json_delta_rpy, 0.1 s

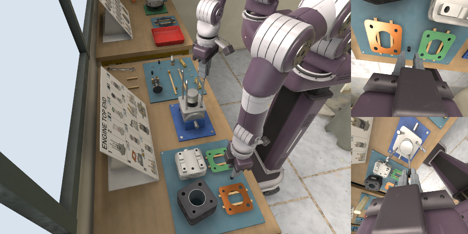R 358 31 284, 0 0 -100, -74 -67 0, 11. L 318 326 67, 0 0 -100, -3 -100 0, 24. Base. Camera 587 657 787, -12 -65 -75, -98 21 -2

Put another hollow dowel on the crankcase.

{"right": {"position": {"x": 0.2, "y": 0.0, "z": -0.3}, "grip": 0.09}, "left": {"position": {"x": 0.0, "y": -0.1, "z": -2.0}}}
